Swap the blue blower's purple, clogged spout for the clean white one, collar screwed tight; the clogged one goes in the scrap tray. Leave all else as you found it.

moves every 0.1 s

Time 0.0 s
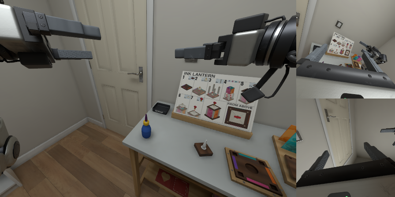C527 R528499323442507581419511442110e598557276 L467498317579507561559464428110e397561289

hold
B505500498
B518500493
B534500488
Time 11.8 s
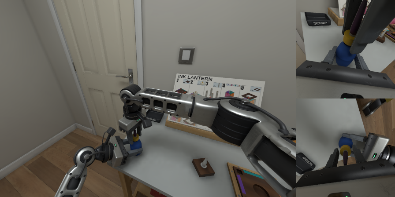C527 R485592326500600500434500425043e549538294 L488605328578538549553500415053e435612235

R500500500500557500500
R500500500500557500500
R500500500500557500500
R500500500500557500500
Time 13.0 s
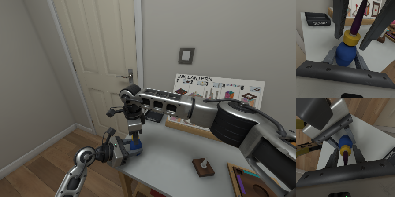C527 R487591328500600500476500597043e551539296 L490604331578538549553500415053e437611238

hold
R500500500500500500460
R500500500500500500460
R500500500500500500468
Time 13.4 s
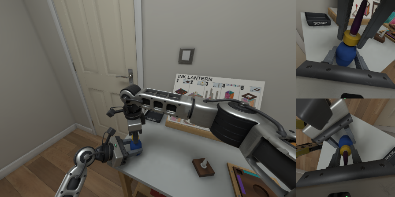C527 R487591328500600500476500597030e551539296 L490604331578537549553500415053e437611238

hold
R500500500500496500500
R500500500500477500500
R500500500500456500500
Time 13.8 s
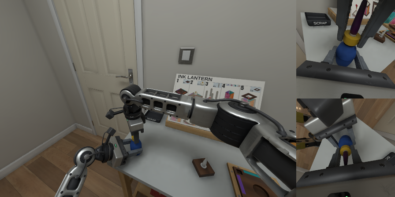C527 R487591328500600500455500589030e551539296 L490604331578537549553500415053e437611238

R500500500500446500500
R500500500500444500500
R500500500500443500500
R500500500500443500500
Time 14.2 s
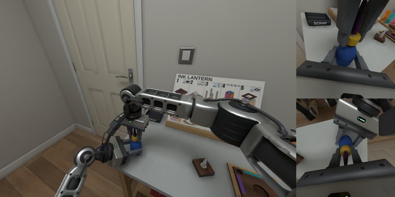C527 R487591328500600500404500527030e552538296 L490604331578537549553500415053e437611238

R500500500500443500500
R500500500500443500500
R500500500500443500500
R500500500500443500500
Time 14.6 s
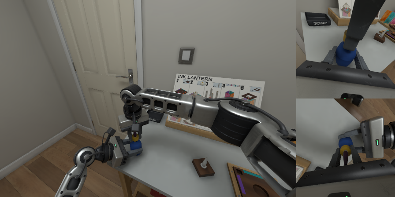C527 R487591328500600500415500447030e552538296 L490604331578537549553500415053e437611238

R500500500500443499500
R500500500500443499500
R500500500500444500500
R500500500500444500500
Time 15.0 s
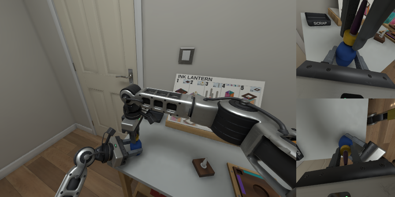C527 R487591328500600500472500404030e551537296 L490604331579537550553500415053e437611237

R500500500500443500500
R500500500500443500500
R500500500500443500500
R500500500500443500500
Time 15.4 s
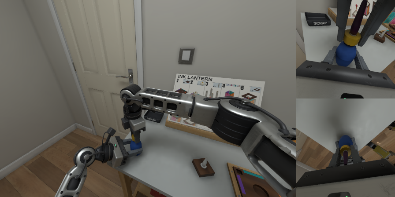C527 R487591328500600500561500421030e551537296 L490604330578537549553500415053e437611238

R499500500500443500500
R500500500500443500500
R500500500500443500500
R500500500500443500500
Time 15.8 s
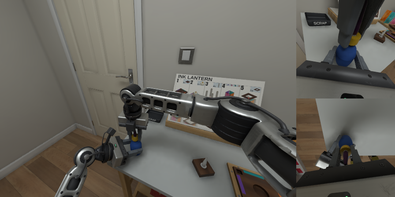C527 R487591328500600500600500492030e552537296 L490604330578537549553500415053e437611238

R500500500500444500500
R500500500500447500500
R500500500500466500500
hold
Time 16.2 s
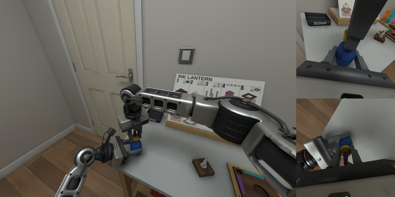C527 R487591328500600500586500551030e552537296 L491604330578538549553500415053e437611238

R500500500500498500500
hold
hold
R500500500500500500513
hold
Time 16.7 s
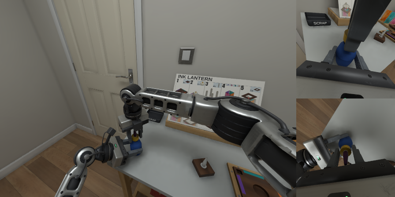C527 R487591328500600500586500551043e552537296 L491604330578538549553500415053e437611238

hold
hold
R500500500500504500500
R500500500500523500500
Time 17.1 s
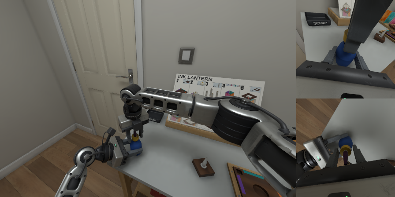C527 R487591328500600500589500546043e552537296 L490604330578538549553500415053e437611238

R500500500500544500500
R500500500500555500500e499503501
R500500500500557500500
R500500500500557500500
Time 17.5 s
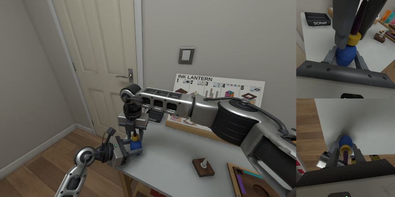C527 R487591328500600500595500469043e551537296 L490604330578538549553500415053e437611238

R500500500500557500500
R500500500500556500500
R500500500500556500500
R500500500500557500500
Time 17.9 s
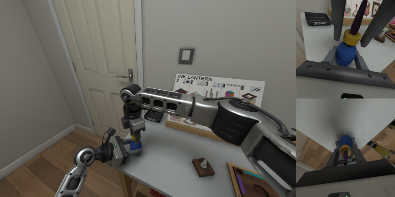C527 R487591328500600500541500409043e551537296 L490604330578538549553500415053e437611238

R500500500501557500500
R500500500501557500500
R500500500500557500500
R500500500500557500500
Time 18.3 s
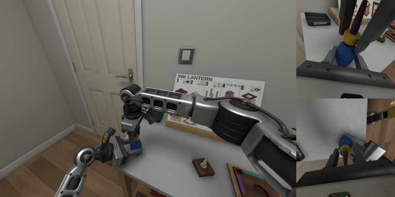C527 R487591328500600500470500405043e552537296 L490604330578538549553500415053e437611238

R500500500500556500500
R500500500500556500500e500503501
R500500500500557500500
R500501500500557500500
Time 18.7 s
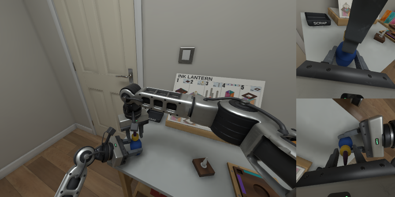C527 R485591326500600500405500468043e549539294 L488605328578538549553500415053e435612235

R500500500500557500500
R500500500500557500500
R500500500500556500500
R500500500500556500500
